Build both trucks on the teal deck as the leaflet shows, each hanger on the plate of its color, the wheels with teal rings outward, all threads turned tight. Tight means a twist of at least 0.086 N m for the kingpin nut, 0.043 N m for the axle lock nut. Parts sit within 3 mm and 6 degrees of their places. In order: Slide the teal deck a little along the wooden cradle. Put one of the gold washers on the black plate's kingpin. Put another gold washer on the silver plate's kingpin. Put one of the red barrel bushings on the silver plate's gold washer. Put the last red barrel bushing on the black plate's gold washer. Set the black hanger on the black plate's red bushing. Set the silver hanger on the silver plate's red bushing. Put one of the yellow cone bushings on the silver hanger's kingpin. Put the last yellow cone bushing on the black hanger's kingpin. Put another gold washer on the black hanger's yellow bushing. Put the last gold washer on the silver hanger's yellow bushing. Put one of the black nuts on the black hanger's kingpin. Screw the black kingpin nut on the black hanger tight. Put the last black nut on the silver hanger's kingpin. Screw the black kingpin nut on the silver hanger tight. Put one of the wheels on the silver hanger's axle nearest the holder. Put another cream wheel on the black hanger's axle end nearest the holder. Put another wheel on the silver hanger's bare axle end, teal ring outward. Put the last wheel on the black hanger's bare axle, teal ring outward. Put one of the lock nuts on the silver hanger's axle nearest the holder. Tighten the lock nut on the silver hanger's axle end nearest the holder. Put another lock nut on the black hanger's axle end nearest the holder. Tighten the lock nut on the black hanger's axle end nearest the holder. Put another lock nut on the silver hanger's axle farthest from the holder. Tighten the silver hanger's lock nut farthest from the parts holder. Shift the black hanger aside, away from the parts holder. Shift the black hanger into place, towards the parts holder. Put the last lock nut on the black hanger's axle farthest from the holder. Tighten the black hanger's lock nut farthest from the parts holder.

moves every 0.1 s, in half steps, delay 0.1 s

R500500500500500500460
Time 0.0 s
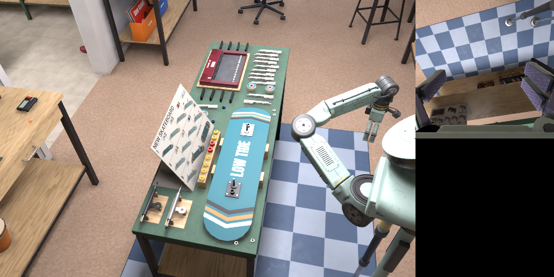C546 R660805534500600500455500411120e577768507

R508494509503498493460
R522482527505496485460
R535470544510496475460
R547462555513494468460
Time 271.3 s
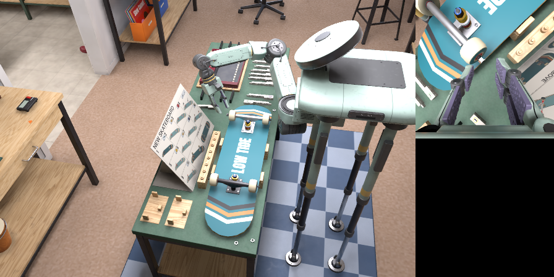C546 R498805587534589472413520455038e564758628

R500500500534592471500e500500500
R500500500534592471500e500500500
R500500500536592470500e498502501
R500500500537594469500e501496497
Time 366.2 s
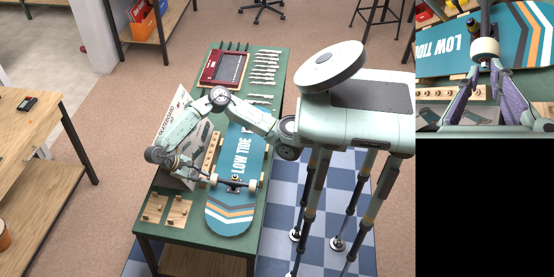C546 R475812487571570506476533409020e494760547

R459470517498500520518
R466468521498500527500
R474472523499500532500
R483476525497500533500e531478537
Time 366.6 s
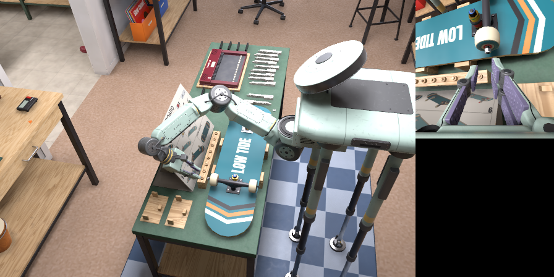C546 R467806490563578505472528408026e496757547

R486476526497500533500e526492545
R488480522497500528500e520504542
R491484515501504521500e516502530
R494492509513530513500e508506516
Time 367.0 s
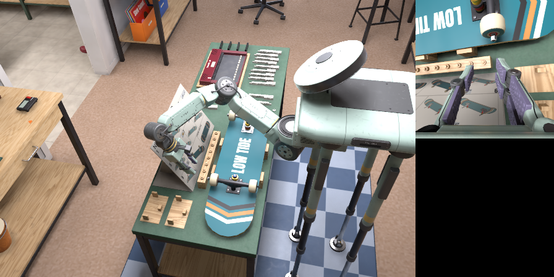C546 R464801495544590504467520408038e501754555

R498498504526558507500e505496504
R500502500531574504500e500498500
R500500500532576501500e498502501
R500500500532578501500e497502499
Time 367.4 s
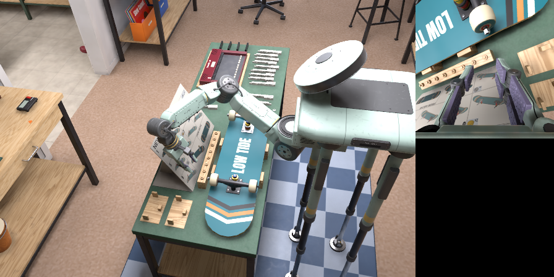C546 R463800496538592504437529428038e503754557

R500498500530572502500e498506501
R498494504518546510500
R493488511506518517500e517494520
R488480519500502526500e526496533
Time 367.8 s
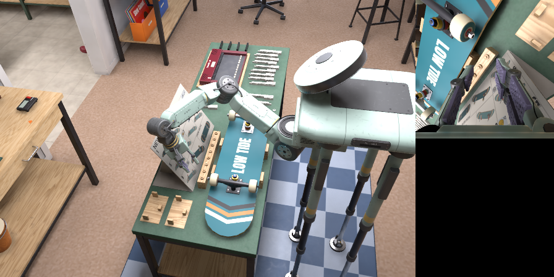C546 R463800496537593503411536471038e503754558

R486478523497500533500e527506542
R484476527496500535500e535500544
R486474526497500533500e539494539
R488478522498500527500e528504532
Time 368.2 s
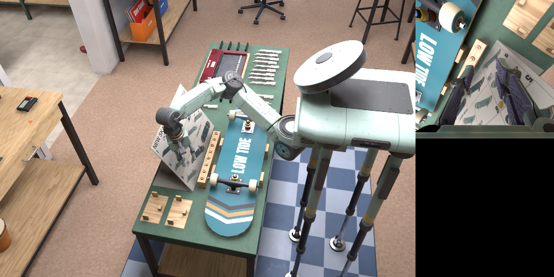C546 R460795500516599501405516472038e509754565

R489484516498500523500e514518529
R494492509499500513500e503516517
hold
R500500500
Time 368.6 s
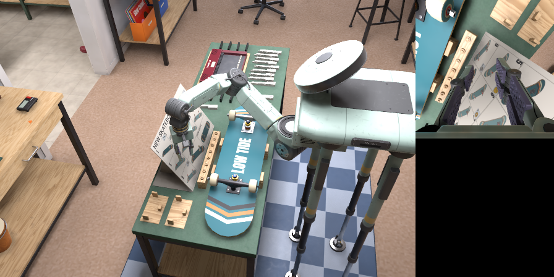C546 R458792504500600500404500472038e513756571

hold
hold
B496503500
B489510500
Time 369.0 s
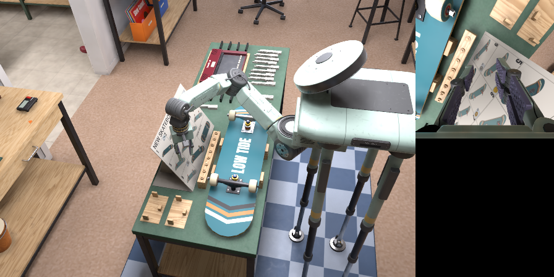C546 R458792504500600500404500472038e513756571

B479518500
B471525500
B464531499
B459536499
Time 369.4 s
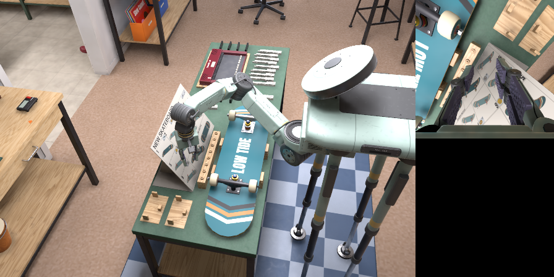C546 R465792494500600500404500472038e518756563

B456539499
B453541499
B452542499
B453540500
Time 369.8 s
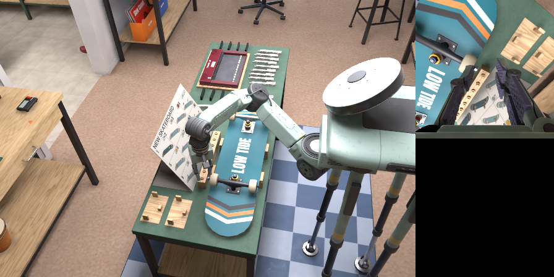C546 R479792474500600500404500473038e532756544

B455539500
B460535499
B466530499
B473524500
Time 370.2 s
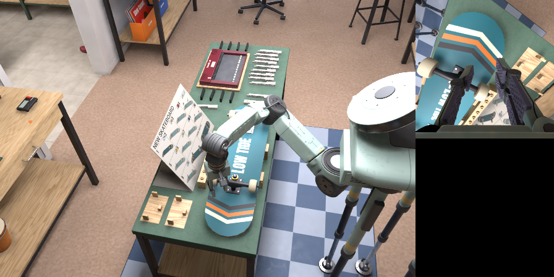C546 R493792455500600500404500473038e547756524

B480517500
B488510500
hold
hold
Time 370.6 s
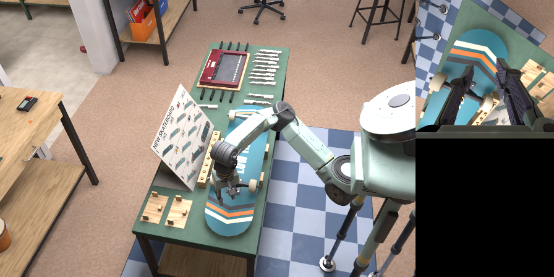C546 R499792447500600500404500473038e554756514

hold
hold
hold
hold
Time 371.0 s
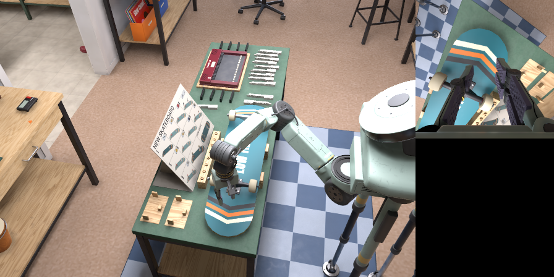C546 R498792447500600500404500473038e554756514

hold
R500500500500542500500
R500500500500586500500e506490498
R500500500500606500500e504494500
R500500500500608500500e498504501
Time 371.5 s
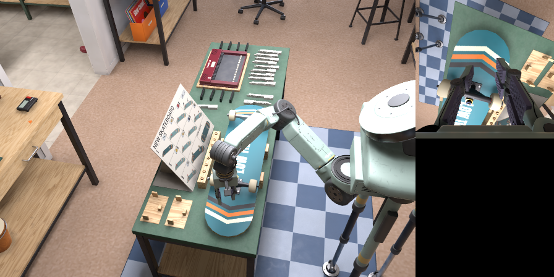C546 R498792447500600500400500501038e555754513

R500500500500606500500e502496499
R500500500500606500500e500500500
R500500500501608502500e498504501
R498500504500602500500e498504501
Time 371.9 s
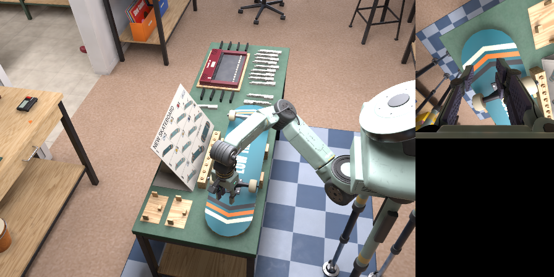C546 R498792447500600500429500570038e555754513

R491502523500574500500
R479504546500544500500
R469510571500532500500
R461518588500532500500
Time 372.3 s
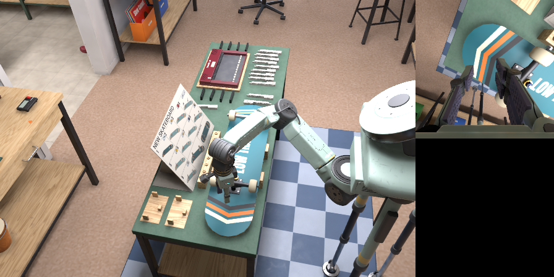C546 R496792452500600500476500597038e556754515

R458524595500536500500
R460526594500536500500
R459528592501536502500
R459528592501536502500
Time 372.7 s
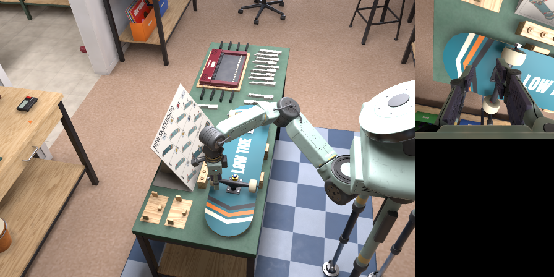C546 R488796470501600500500500600038e560757520

R465524579501530502500
R475518561501524502500
R485510533
hold
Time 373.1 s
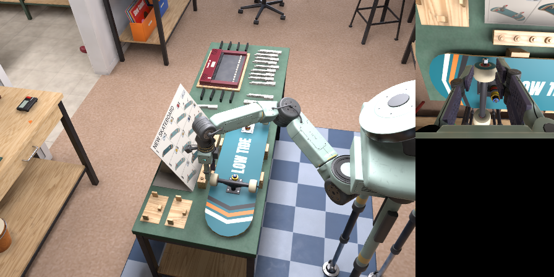C546 R481801487500600500522500598038e562760523

R500500500500500500500
hold
R500504500
R500516500
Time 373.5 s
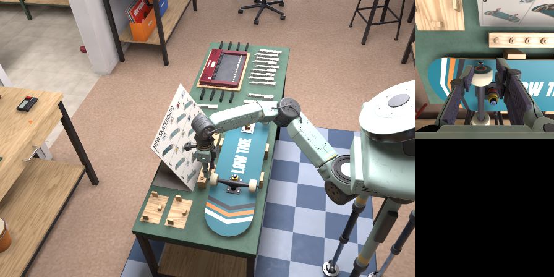C546 R481802488500600500524500597038e562760523

R500532500
R501540502
R501538502502502499500
R500522500
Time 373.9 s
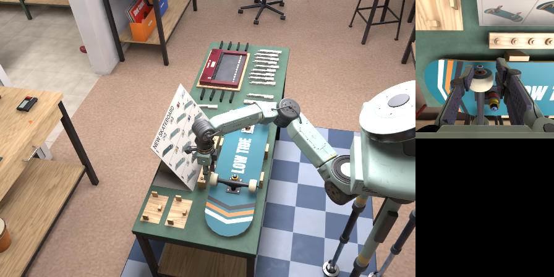C546 R481807488500600500524500597038e562762525

R499508498500500500500
R500500500
R500500500500500500487
R500500500
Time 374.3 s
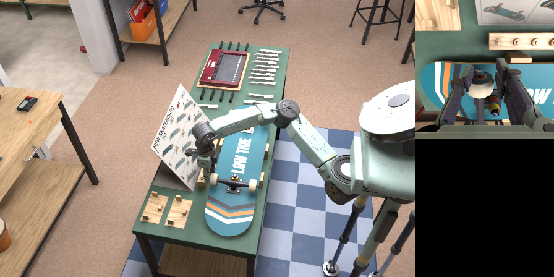C546 R481810488500600500525500597038e562763525

hold
hold
hold
hold
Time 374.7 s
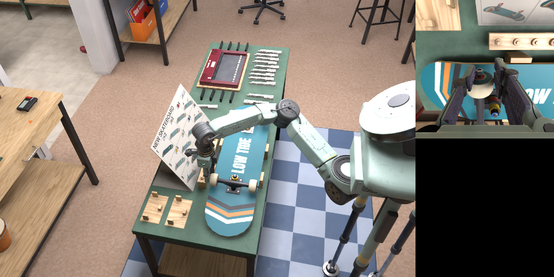C546 R480810488500600500524500597032e562763525

hold
hold
hold
hold
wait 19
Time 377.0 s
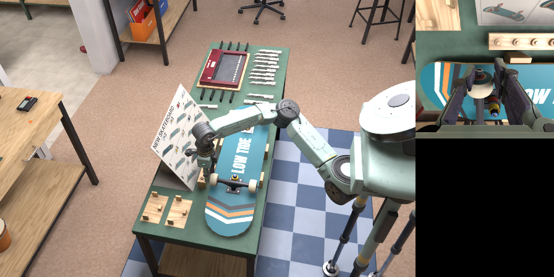C546 R480810488500600500524499597032e562763525

hold
hold
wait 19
R502502499
R502516499
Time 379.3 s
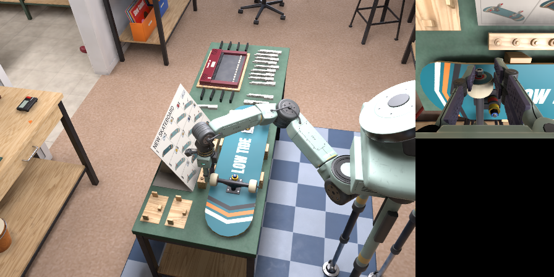C546 R480810488500600501524499597032e562763525

R502530499
R502544499
R502544499502502499500
R501532502515502498504
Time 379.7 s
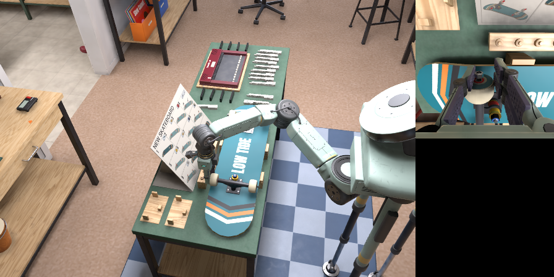C546 R481815488500600500524500597032e562765526

R502514503527500495510
R500504504525500494508
R499496503508500497500
R498468501486500504500
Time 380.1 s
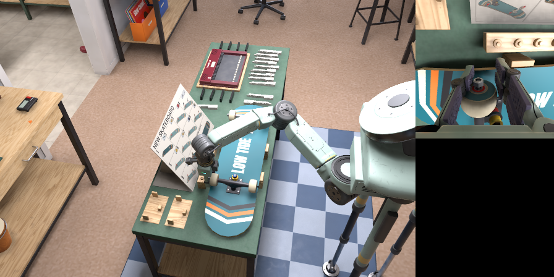C546 R481819489503599514524486596040e559763523

R498446497469500508490
R499464498461500510500
R500504500465500508500
R500534500491500501500
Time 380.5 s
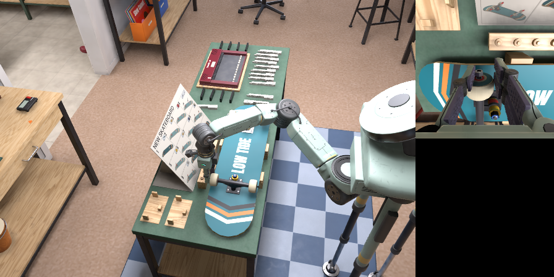C546 R481812488499600497524503597032e563765526

R502542499522500493500
R501536502539500490500e466480469
R500516504537500491507
R502506503525502494500
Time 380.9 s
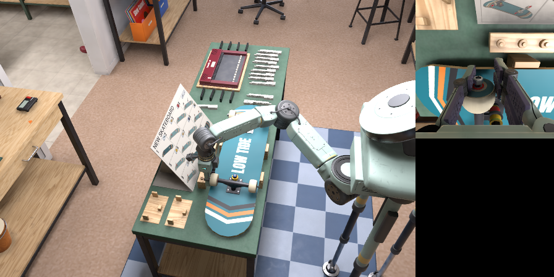C546 R481818488501600503524496597031e561766526

R501498502509502499500
R499470498486500504500
R497446495469500508490
R499464498461500510500
